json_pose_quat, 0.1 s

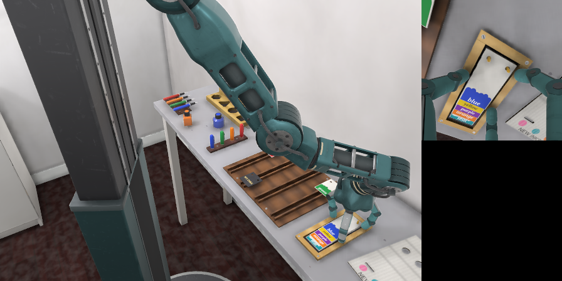R 462 12 19, 0 0 -100, 50 -87 0, 77, tips 0 -46 152, 40 23 152, -41 24 152. Base. Camera 151 -603 752, -5 81 -58, 100 2 -5
{"arm": {"position": [0.462, 0.012, 0.019], "rotation": [0.002, -0.966, -0.258, 0.000], "gripper": 0.077, "thumb": [0.000, -0.046, 0.152], "index": [0.040, 0.023, 0.152], "middle": [-0.041, 0.024, 0.152]}, "base": [0.000, 0.000, 0.000]}

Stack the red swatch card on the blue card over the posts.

{"arm": {"position": [0.462, 0.012, 0.020], "gripper": 0.084, "thumb": [0.000, -0.050, 0.152], "index": [0.042, 0.024, 0.152], "middle": [-0.043, 0.024, 0.152]}}
